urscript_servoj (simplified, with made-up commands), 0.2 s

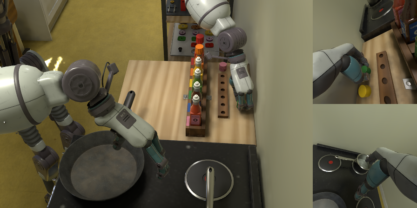R joints 100 49 -84 94 -116 71 -132, 805 -245 324, 0 0 -100, 100 0 0, 119, tips 21 -14 152, 30 130 154, 6 130 155. L joints 95 46 -114 69 109 -26 -28, 843 344 27, 8 9 -99, -77 64 0, 24, tips 21 -34 153, 34 -77 155, 9 -79 154. Torso joints 555. Base. Camera 1191 -673 1084, -42 56 -71, 83 55 -5
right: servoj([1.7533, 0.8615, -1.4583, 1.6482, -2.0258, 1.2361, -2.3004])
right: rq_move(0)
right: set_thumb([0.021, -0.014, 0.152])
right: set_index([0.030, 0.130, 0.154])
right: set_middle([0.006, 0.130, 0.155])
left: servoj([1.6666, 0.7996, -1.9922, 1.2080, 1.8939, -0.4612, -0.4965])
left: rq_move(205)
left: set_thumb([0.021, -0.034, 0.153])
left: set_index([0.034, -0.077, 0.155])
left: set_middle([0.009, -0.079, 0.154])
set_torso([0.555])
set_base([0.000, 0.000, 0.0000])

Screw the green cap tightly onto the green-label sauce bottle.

left: servoj([1.6698, 0.8010, -1.9922, 1.2106, 1.8919, -0.4632, -0.4939])
left: rq_move(238)
left: set_thumb([0.023, -0.050, 0.149])
left: set_index([0.032, -0.068, 0.152])
left: set_middle([0.008, -0.072, 0.151])
set_base([0.000, 0.000, -0.0001])
